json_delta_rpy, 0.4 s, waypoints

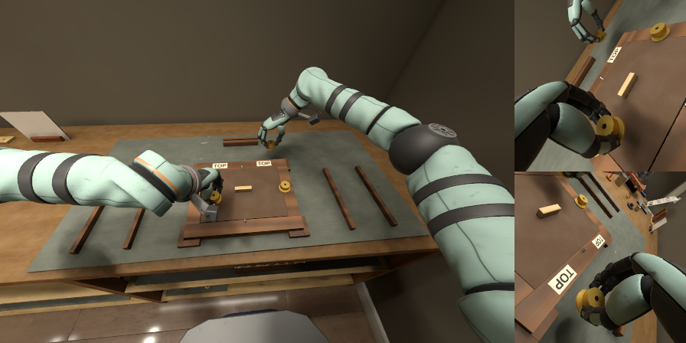R 633 -103 92, 1 -1 -100, -2 100 -1, 21, tips 13 22 104, 20 54 105, 5 55 105. L 433 72 98, 3 0 -100, -94 33 -3, 21, tips 13 -21 104, 20 -55 105, 5 -55 105. Base. Camera 185 -8 461, 66 -8 -75, -9 -100 2

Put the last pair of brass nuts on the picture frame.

{"right": {"position": {"x": -39.6, "y": 86.2, "z": -3.2}, "rotation": {"roll": 0.1, "pitch": 0.5, "yaw": 27.7}, "grip": 0.08, "thumb": {"thumb_x": 0.8, "thumb_y": 12.7, "thumb_z": -3.6}, "index": {"index_x": -1.0, "index_y": -5.8, "index_z": -1.6}, "middle": {"middle_x": 0.6, "middle_y": -6.3, "middle_z": -2.2}}, "left": {"position": {"x": -37.8, "y": -58.5, "z": -10.2}, "rotation": {"roll": 0.0, "pitch": 1.5, "yaw": 24.9}, "grip": 0.09, "thumb": {"thumb_x": 1.4, "thumb_y": -13.0, "thumb_z": -3.3}, "index": {"index_x": -1.0, "index_y": 7.0, "index_z": -1.9}, "middle": {"middle_x": 0.1, "middle_y": 5.3, "middle_z": -1.8}}, "base": {"forward": -0.1, "left": -0.1, "turn_left": 0.0}}
